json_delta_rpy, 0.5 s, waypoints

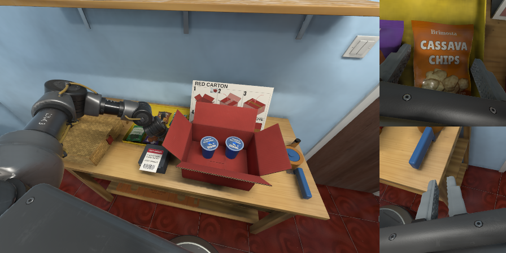R 423 -508 143, 63 46 -62, 59 -81 0, 14. L 586 305 29, 51 -6 -86, -2 -100 6, 89. Base. Head 20 46. Camera 127 27 653, 65 23 -72, 34 -94 0

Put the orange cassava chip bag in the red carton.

{"right": {"position": {"x": -0.4, "y": 0.1, "z": 0.2}}, "left": {"position": {"x": -0.1, "y": 0.1, "z": -1.3}, "rotation": {"roll": 0.1, "pitch": -0.2, "yaw": 0.0}, "grip": 0.45}, "head": {"pan": -0.2, "tilt": -0.2}}
